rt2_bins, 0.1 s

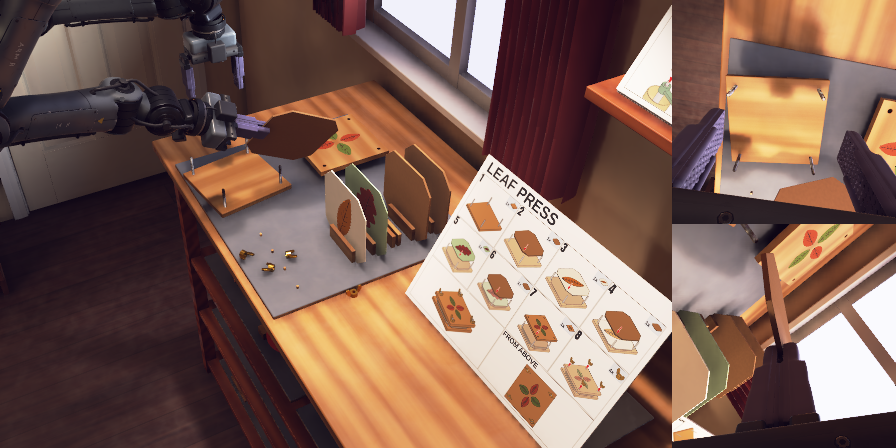R 318 -113 190, 89 2 -46, 19 89 42, 3. L 281 55 204, 0 0 -100, 100 6 0, 94. Base. Camera -77 -1310 1024, 32 69 -65, 91 -42 1

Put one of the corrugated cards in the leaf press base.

0 112 135 121 159 118 121 254 128 128 128 128 128 128 1 128 128 128
